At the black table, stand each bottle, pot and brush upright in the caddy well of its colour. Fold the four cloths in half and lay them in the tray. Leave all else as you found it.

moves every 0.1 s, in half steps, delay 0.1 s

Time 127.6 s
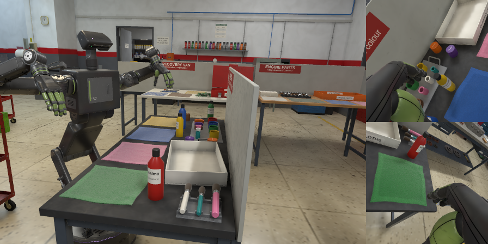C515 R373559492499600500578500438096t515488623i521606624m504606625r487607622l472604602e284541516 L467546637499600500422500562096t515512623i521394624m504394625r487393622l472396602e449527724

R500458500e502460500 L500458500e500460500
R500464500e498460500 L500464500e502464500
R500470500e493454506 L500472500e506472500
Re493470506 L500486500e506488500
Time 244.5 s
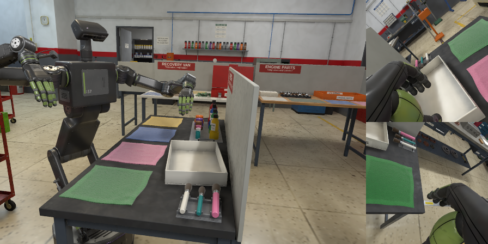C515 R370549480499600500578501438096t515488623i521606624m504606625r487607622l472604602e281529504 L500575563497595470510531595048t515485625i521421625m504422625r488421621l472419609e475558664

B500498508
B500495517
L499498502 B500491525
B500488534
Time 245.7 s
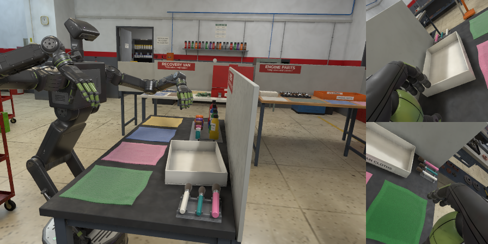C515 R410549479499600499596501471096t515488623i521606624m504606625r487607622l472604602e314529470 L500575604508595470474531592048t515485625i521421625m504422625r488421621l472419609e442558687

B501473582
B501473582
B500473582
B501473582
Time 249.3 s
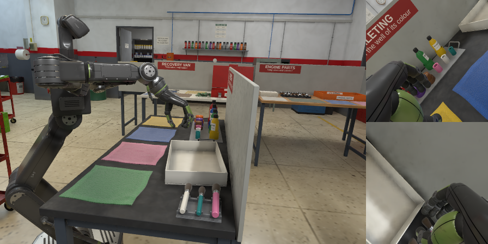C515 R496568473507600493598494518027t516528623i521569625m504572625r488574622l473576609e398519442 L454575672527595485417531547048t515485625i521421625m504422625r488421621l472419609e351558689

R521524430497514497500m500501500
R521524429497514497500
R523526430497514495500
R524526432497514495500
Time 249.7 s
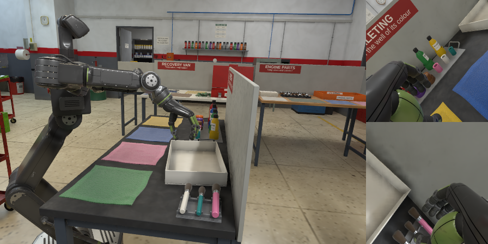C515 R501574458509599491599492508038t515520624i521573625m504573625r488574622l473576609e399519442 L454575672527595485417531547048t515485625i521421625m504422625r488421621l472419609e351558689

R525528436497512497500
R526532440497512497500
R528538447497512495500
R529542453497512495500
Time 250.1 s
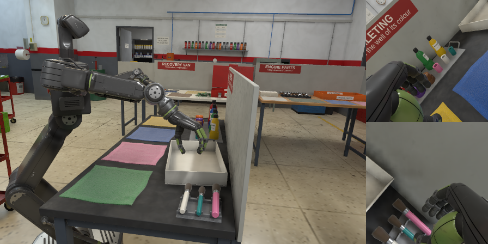C515 R508581444511599488599489499038t515520624i521573625m504573625r488574622l473576609e403521442 L454575672527595485417531547048t515485625i521421625m504422625r488421621l472419609e351558689

R533546459497512495500
R535550466497510495500
R534554473495508495500
R533552477495508497500
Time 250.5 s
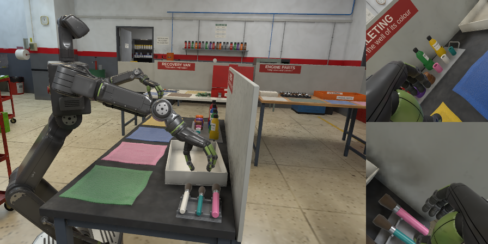C515 R515592435513598485599486492038t515520624i521573625m504573625r488574622l473576609e411525444 L454575672527595485417531547048t515485625i521421625m504422625r488421621l472419609e351558689

R530546482497508497500
R527540485497506497500
R521532486497506497500
R515526488
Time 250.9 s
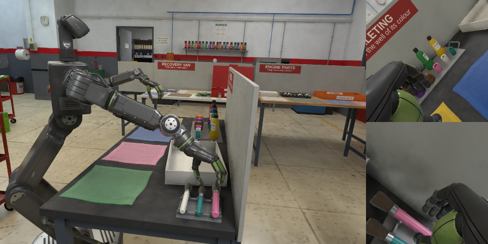C515 R522603431514597482598484488038t515520624i521573625m504573625r488574622l473576609e420531447 L454575672527595485417531547048t515485625i521421625m504422625r488421621l472419609e351558689

R511518493498504499500
R507510496
hold
R500498500
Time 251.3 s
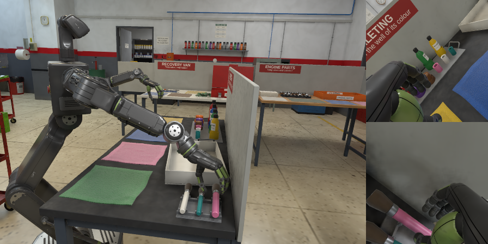C515 R525607430514597481597483486038t515520624i521573625m504573625r488574622l473576609e424534449 L454575672527595485417531547048t515485625i521421625m504422625r488421621l472419609e350558689

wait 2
R496496501
hold
R498500500
R500508500
R502514500
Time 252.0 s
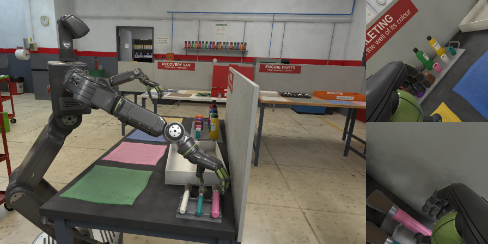C515 R525608430514597481597483486038t515520624i521573625m504573625r488574622l473576609e425535449 L454575672527595485417531547048t515485625i521421625m504422625r488421621l472419609e350558689

R504518499
R504518501
R504518501500498498500
R502518501
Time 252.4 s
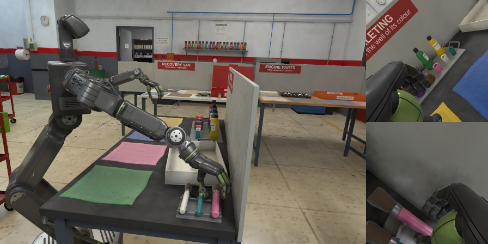C515 R526612429514597481598483486038t515520624i521573625m504573625r488574622l473576609e427537451 L454575672527595485417531547048t515485625i521421625m504422625r488421621l472419609e350558689

R500518500
R498516500
R500512502
R500508500
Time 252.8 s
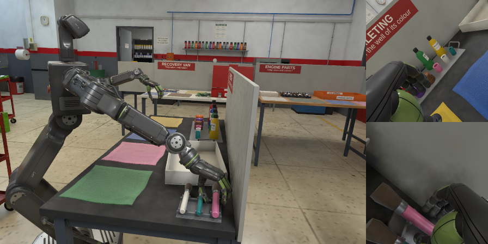C515 R527616429515597481598482487038t515520624i521573625m504573625r488574622l473576609e429539452 L454575672527595485417531547048t515485625i521421625m504422625r488421621l472419609e350558689

hold
hold
hold
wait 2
R495492503
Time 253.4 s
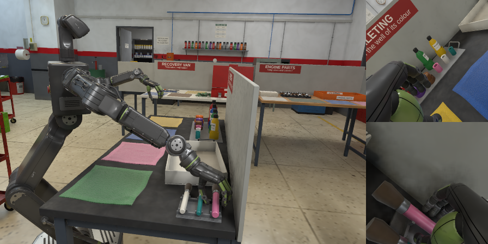C515 R527618429515597481598482487038t515520624i521573625m504573625r488574622l473576609e430540453 L454575672527595485417531547048t515485625i521421625m504422625r488421621l472419609e350558689

hold
hold
hold
R498498500t500501500i500499500r500498500l500498500
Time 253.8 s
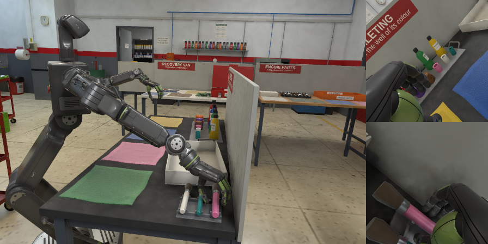C515 R527617429515597481598482487038t515520624i521573625m504573625r488574622l473576609e429539452 L454575672527595485417531547048t515485625i521421625m504422625r488421621l472419609e350558689

R500500500t500506500i500496500m500499500
Rt500502500i500498500l500498500
R499498502t500508499i500496499m500498500r500499500
Rt500499500i500501500
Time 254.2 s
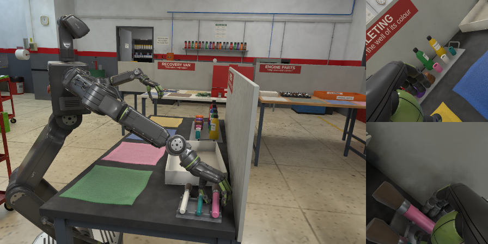C515 R527617429515597481598482487033t515524624i521571625m504572625r488572622l473574609e430540453 L454575672527595485417531547048t515485625i521421625m504422625r488421621l472419609e350558689

Ri500501500
Rt500501501i500497500m500496500r500495500l500496500
Ri500496500m500496500
Ri500496500m500496500r500495500l500496500
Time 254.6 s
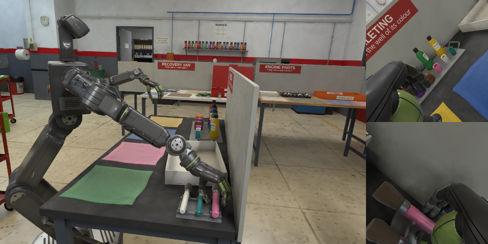C515 R527618430515597481598482487030t515525624i521569625m504569625r488570622l473572609e430540453 L454575672527595485417531547048t515485625i521421625m504422625r488421621l472419609e350558689

Rt500504500i500496500m500496500r500495500l500495500
Rt500504500i500496500m500496500r500495500l500495500
Rt500504500i500496500m500496500r500495500l500495500
Rt500504500i500496500m500495500r500495500l500495500
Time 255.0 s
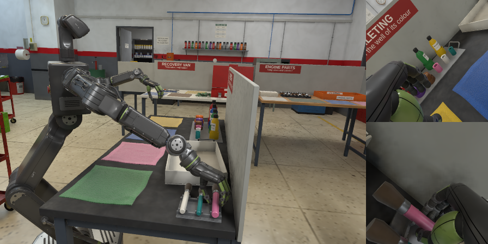C515 R527618430515597481598482487020t515529624i521564625m504565625r488563622l472566609e430540453 L454575672527595485417531547048t515485625i521421625m504422625r488421621l472419609e350558689

Rt500501500i500499500m499500500l500495500
R496498501t500508497i500497499m500499499r500498499
Rt501516495i500494498m500497499r500497499
Rt502521493i500491497m501495498
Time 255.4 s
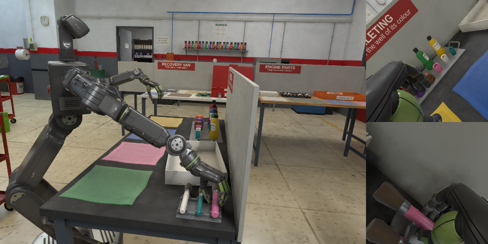C515 R527618430515597481598482487018t515530624i521563625m504564625r487562622l472561609e430540453 L454575672527595485417531547048t515485625i521421625m504422625r488421621l472419609e350558689

Rt502518494
Rt501519494i499489497m500494498l500499500
Rr501496498
hold
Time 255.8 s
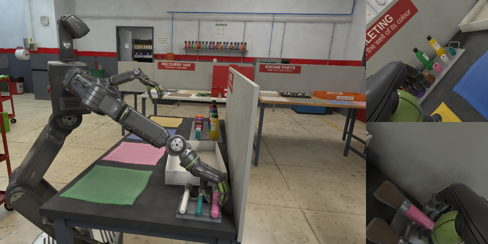C515 R527618430515597481598482487017t516532624i521563625m504563625r487562622l472560609e430540453 L454575672527595485417531547048t515485625i521421625m504422625r488421621l472419609e350558689

R498494500
R498484500
R496470501r500498499
R494454501
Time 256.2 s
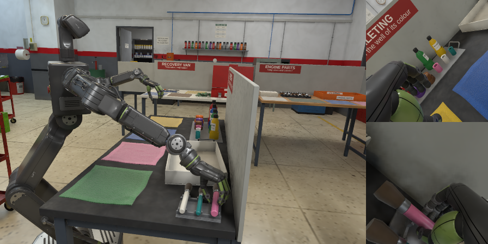C515 R527616429515597481598482487016t516531624i521563625m504563625r488561621l472560609e430539452 L454575672527595485417531547048t515485625i521421625m504422625r488421621l472419609e350558689

R489442505
R480434509
R474428519
R475430538506496499500e457474478
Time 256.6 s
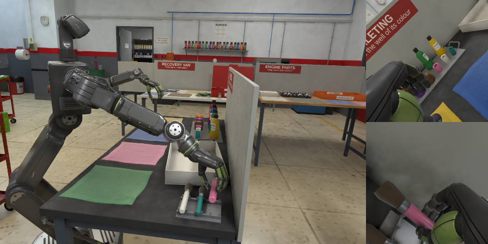C515 R524602431515597480597482487016t516531624i521563625m504563625r488561621l472560609e422532448 L454575672527595485417531547048t515485625i521421625m504422625r488421621l472419609e350558689

R478440559512494497500
R486452582517492496500
R491464595519490495500
R495468600521488495500
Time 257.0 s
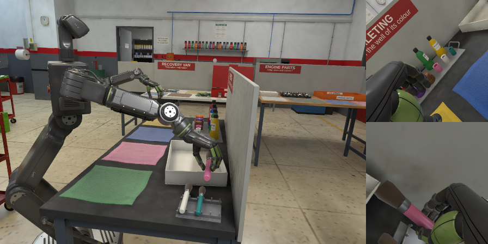C515 R522593445518598490598481489016t516531624i521563625m504563625r488561621l472560609e416529445 L454575672527595485417531547048t515485625i521421625m504422625r488421621l472419609e350558689

R495468600521488495500
R495468600521490495500
R493470601523490494500
R493472603523490494500
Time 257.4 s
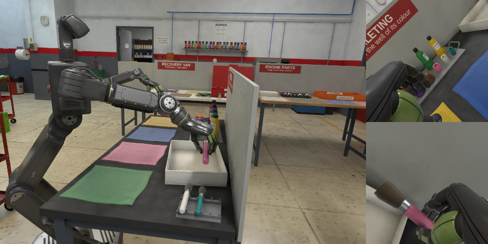C515 R521586467522597507597478494016t516531624i521563625m504563625r488561621l472560609e414528445 L454575672527595485417531547048t515485625i521421625m504422625r488421621l472419609e351558689

R495472602521490495500
R495474602521492495500
R495476602524492496500t500518494i500489496r500499500
R496482604524492496500
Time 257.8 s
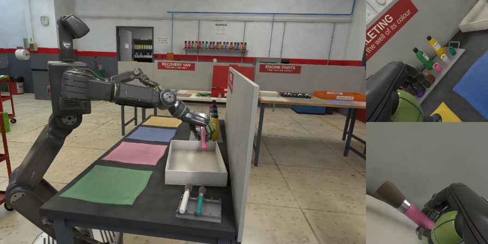C515 R520581490525594525597475496016t516531624i521563625m504563625r488561621l472560609e416529445 L454575672527595485417531547048t515485625i521421625m504422625r488421621l472419609e351558689

R497488602522492496500
R498492604524492496500
R498496604524494496500
R497498602524494496500
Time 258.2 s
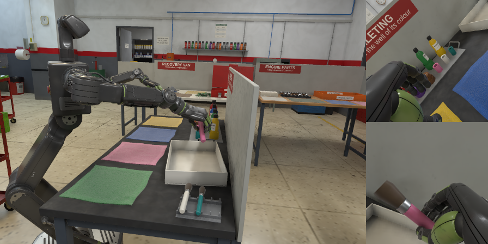C515 R520579513525587542596473497016t516531624i521563625m504563625r487562621l472560609e422532448 L454575672527595485417531547048t515485625i521421625m504422625r488421621l472419609e351558689

R498498604524494498500
R498500604524496498500
R498500606524496498500
R498500606524496498500e549526537
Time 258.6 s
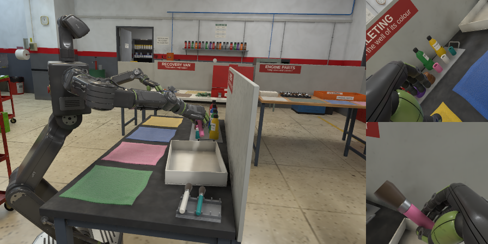C515 R520579536525578558596473496016t516531624i521563625m504563625r487562621l472560609e431537453 L454575672527595485417531547048t515485625i521421625m504422625r488421621l472419609e350558689

R498500604525496500500
R500500603525498500500
R500504603523498502500
R500504605525498502500e543560561
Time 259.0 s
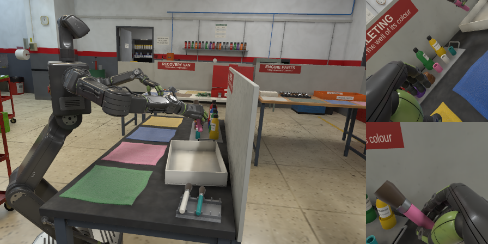C515 R520580560523566571596474494016t516531624i521563625m504563625r487562621l472560609e441544462 L454575672527595485417531547048t515485625i521421625m504422625r488421621l472419609e350558689

R501504607525498502500e531594571
R500508605525500502500e516626585
R502508603526500504500e499638601
R504508602526500504500e484638622
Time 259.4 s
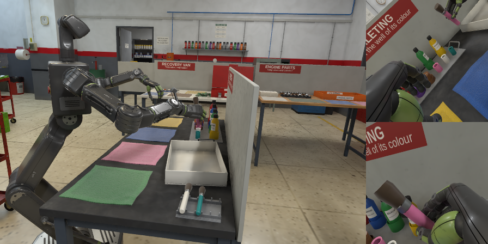C515 R520581584520552583597477490016t515531624i521562625m504563625r487562621l472560609e448562477 L454575672527595485417531547048t515485625i521421625m504422625r488421621l472419609e350558689

R506508604526502504500e469630644
R506510604526504506500e455614662
R507508599525504508500e445586673
R507506593522504507500t500518494m501494497e445556671
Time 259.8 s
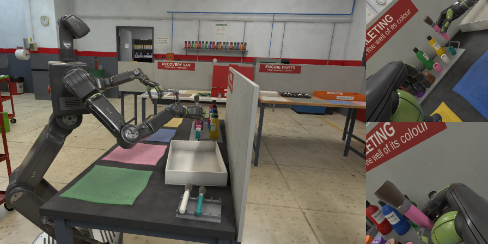C515 R521583606519537591598485485016t515531624i521562625m504563625r487562621l472560609e442590506 L454575672527595485417531547048t515485625i521421625m504422625r488421621l472419609e350558689

R508506589522504507500e448526660
R512504578520504507500e461500636
R512500569516504506500e474482614
R513500559514506505500e484474591
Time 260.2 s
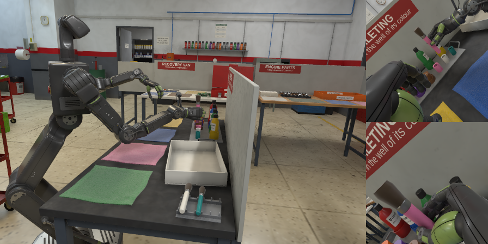C515 R524586626520524595598495481016t515531624i521562625m504563625r487562621l472560609e429596544 L454575672527595485417531547048t515485625i521421625m504422625r488421621l472419609e350558689

R512500548512506505500e493470568
R509504535509504504500e501474543
R506506523507502502500
R502508510
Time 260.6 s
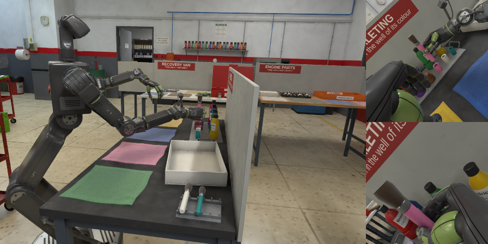C515 R526587635522518596598499478016t515531624i521562625m504563625r487562621l472560609e428592553 L454575673527595485417531546048t515485625i521421625m504422625r488421621l472419609e350558689

R500508500
R499504496
R499500496
hold
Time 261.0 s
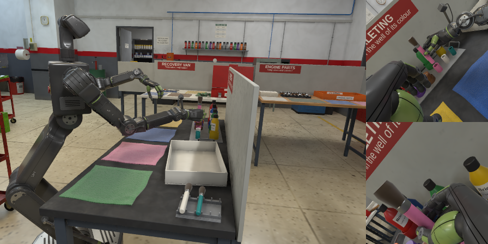C515 R526589636522518596598499478016t515531624i521562625m504563625r487562621l472560609e429591554 L454575672527595485417531547048t515485625i521421625m504422625r488421621l472419609e350558689

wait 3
R500496494
hold
R499498494
hold
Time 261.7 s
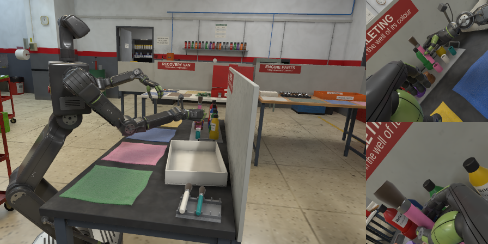C515 R526589635522518596598499478016t515531624i521562625m504563625r487562621l472560609e429591554 L454575672527595485417531547048t515485625i521421625m504422625r488421621l472419609e350558689

hold
R500504498e509498494
R502510500e512496491
R503512497e512496491
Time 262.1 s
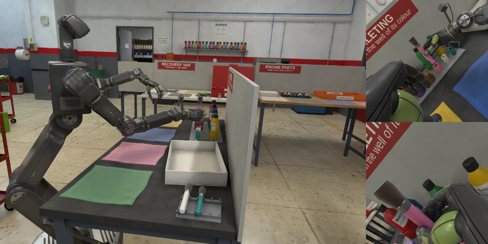C515 R526590635522518596598499478016t515531624i521562625m504563625r487562621l472560609e429591553 L454575672527595485417531547048t515485625i521421625m504422625r488421621l472419609e350558689

R501512498e510496491
R500514498e510498491
R500512498e509498494
R499514496e507498494
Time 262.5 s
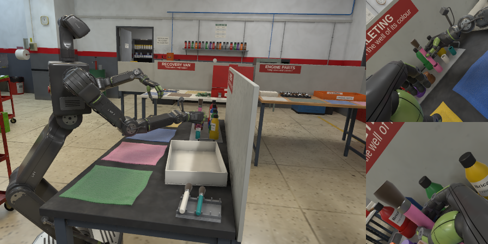C515 R527593636522517596598499478016t515531624i521562625m504563625r487562621l472560609e431591551 L454575672527595485417531547048t515485625i521421625m504422625r488421621l472419609e350558689

R499512496e507496494
R499514496e507496494
R499514496e507496496
R498512499e505496497
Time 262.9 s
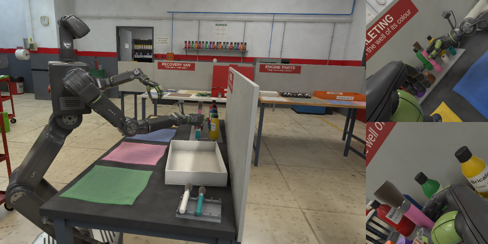C515 R527597635522517596598499478016t515531624i521562625m504563625r487562621l472560609e432591550 L454575672527595485417531547048t515485625i521421625m504422625r488421621l472419609e350558689

R498510499e506496499
Re506496499
hold
hold
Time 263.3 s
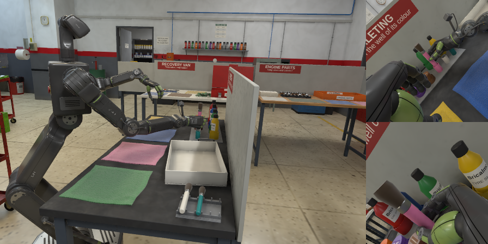C515 R527599636522517596598499478016t515531624i521562625m504563625r487562621l472560609e432591549 L454575672527595485417531547048t515485625i521421625m504422625r488421621l472419609e350558689

R499498496
hold
R499500496
R500504498t500514496i499492498m500496499
Rt500505499i500497500m500499500r500499500
Rt500499500i500501500m500501500r500501500l500501500
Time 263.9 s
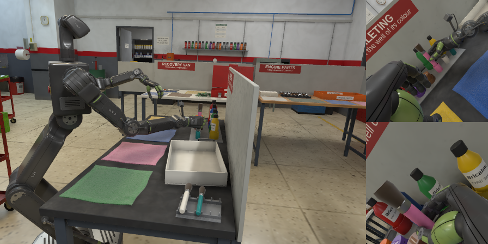C515 R527600636521517596598499478016t515531624i521562625m504563625r487562621l472560609e433591549 L454575672527595485417531547048t515485625i521421625m504422625r488421621l472419609e350558689

Rt500497500i500503500m500503500r500504500l500504500
Rt500495500i500505500m500505500l500506500
Rt500489500i500512500m500511500r500512500l500512500
R497498497i500509500m500508500l500510500
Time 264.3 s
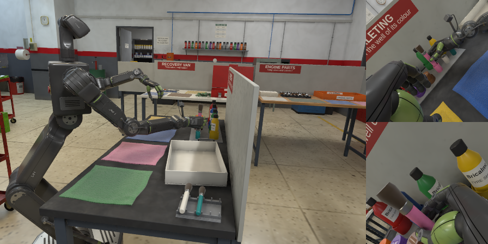C515 R527600636522517596598499478023t515528624i521566626m504566625r487565622l472563609e433591549 L454575672527595485417531547048t515485625i521421625m504422625r488421621l472419609e350558689

Rt500494500l500510500
Ri500501500l500506500
hold
hold
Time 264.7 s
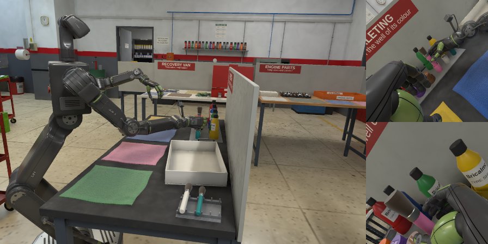C515 R527600636522517596598499478040t515519624i521575626m504574625r487575622l472575610e433591549 L454575672527595485417531547048t515485625i521421625m504422625r488421621l472419609e350558689

hold
hold
hold
hold
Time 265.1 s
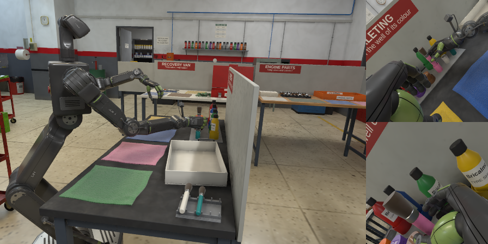C515 R527600636521517596598499478040t515519624i521574626m504574625r487575622l472577610e433591549 L454575672527595485417531547048t515485625i521421625m504422625r488421621l472419609e350558689

hold
hold
hold
hold
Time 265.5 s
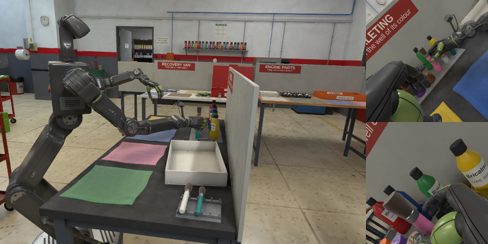C515 R527600636521517596598499478040t515519624i521574626m504574625r487575622l472577610e433591549 L454575672527595485417531547048t515485625i521421625m504422625r488421621l472419609e350558689

hold
hold
hold
hold
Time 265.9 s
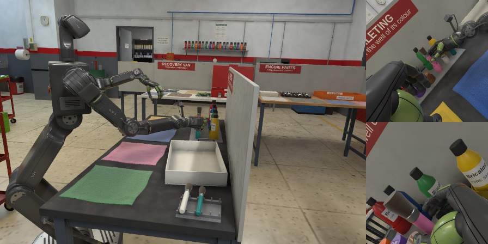C515 R527600636521517596598499478040t515519624i521574626m504574625r487575622l472577610e433591549 L454575672527595485417531547048t515485625i521421625m504422625r488421621l472419609e350558689

hold
hold
hold
hold
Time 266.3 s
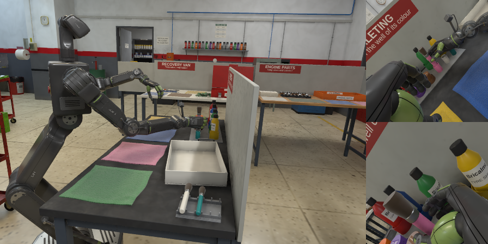C515 R527600636521517596598499478040t515519624i521574626m504574625r487575622l472577610e433591549 L454575672527595485417531547048t515485625i521421625m504422625r488421621l472419609e350558689

hold
hold
hold
hold
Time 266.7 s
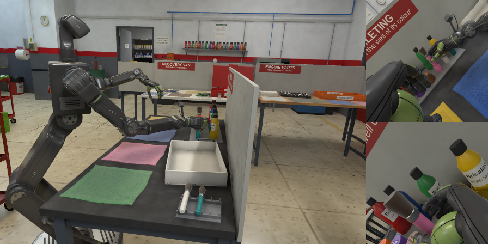C515 R527600636521517596598499478040t515519624i521574626m504574625r487575622l472577610e433591549 L454575672527595485417531547048t515485625i521421625m504422625r488421621l472419609e350558689

R497492486
R493486473
R490482459
R485476450e490524459
